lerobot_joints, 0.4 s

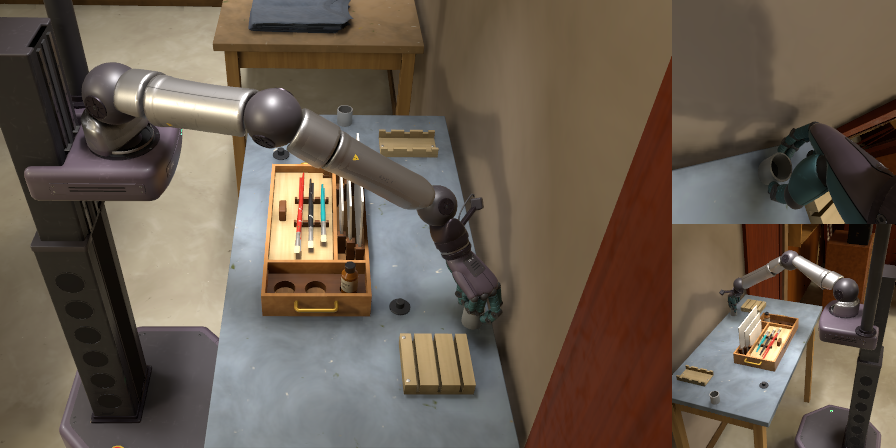R joints 27 82 29 46 -77 37 72, 762 -238 46, 0 0 -100, 71 -71 0, 42, tips 15 18 124, 23 75 126, 7 75 125, -10 40 66, -22 39 59. Torso joints 821. Base. Camera 446 -1165 1108, 3 74 -67, 100 -2 2
{"j1.pos": 26.5, "j2.pos": 81.6, "j3.pos": 28.9, "j4.pos": 46.0, "j5.pos": -76.8, "j6.pos": 37.2, "j7.pos": 72.4, "grip.pos": 44, "thumb_x.pos": 14.9, "thumb_y.pos": 17.5, "thumb_z.pos": 124.4, "index_x.pos": 23.5, "index_y.pos": 74.8, "index_z.pos": 125.6, "middle_x.pos": 6.6, "middle_y.pos": 75.1, "middle_z.pos": 125.3, "ring_x.pos": -9.9, "ring_y.pos": 40.2, "ring_z.pos": 65.9, "little_x.pos": -21.7, "little_y.pos": 39.4, "little_z.pos": 59.1, "t1.pos": 820.7, "forward.pos": 0.0, "left.pos": 0.0, "turn_left.pos": 0.0}

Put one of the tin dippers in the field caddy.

{"j1.pos": 26.5, "j2.pos": 81.7, "j3.pos": 29.1, "j4.pos": 45.8, "j5.pos": -76.6, "j6.pos": 37.4, "j7.pos": 72.1, "grip.pos": 24, "thumb_x.pos": 15.3, "thumb_y.pos": 21.1, "thumb_z.pos": 124.0, "index_x.pos": 23.6, "index_y.pos": 69.9, "index_z.pos": 124.8, "middle_x.pos": 6.6, "middle_y.pos": 70.1, "middle_z.pos": 125.3, "ring_x.pos": -9.9, "ring_y.pos": 40.2, "ring_z.pos": 66.5, "little_x.pos": -21.5, "little_y.pos": 39.4, "little_z.pos": 59.2, "t1.pos": 820.7, "forward.pos": 0.0, "left.pos": 0.1, "turn_left.pos": 0.0}
